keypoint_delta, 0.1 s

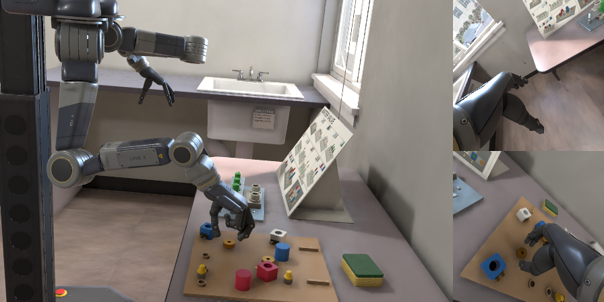R 45 508 1035, 0 100 0, 100 0 -4, 40, tips 15 19 124, 23 74 125, 6 74 125, -10 40 66, -21 39 59. L -250 351 1809, 0 100 0, -99 0 -10, 96, tips 15 12 123, 21 -106 124, 4 -106 125, -13 -107 122, -28 -104 102. Base. Camera 556, 2 28 96, 100 -8 0

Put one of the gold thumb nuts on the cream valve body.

R501508500504500500495500501t500500500i500500500m500500500r500500500l500500500 L500500500 B500500500
